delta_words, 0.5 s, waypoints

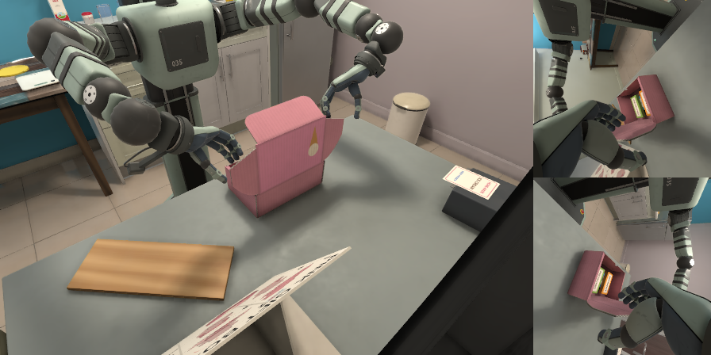R -90 376 474, 60 79 -13, 17 4 99, 55, tips 12 5 104, 18 73 106, 3 73 105, -11 74 102. L 178 374 672, -4 78 -62, 98 -8 -17, 55, tips 13 -5 105, 17 -74 105, 3 -73 105, -11 -74 102. Base. Camera 1379, -2 65 76, 100 3 0

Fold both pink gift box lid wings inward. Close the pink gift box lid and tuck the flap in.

R right 28 down 20 away 21 tipaway 2 cw 3 close 10t500508500i500495500m500496500r500492500 L left 26 down 21 near 20 ccw 4 tipleft 4 close 8t500495500i500505500m500506500r500506500 B500500500
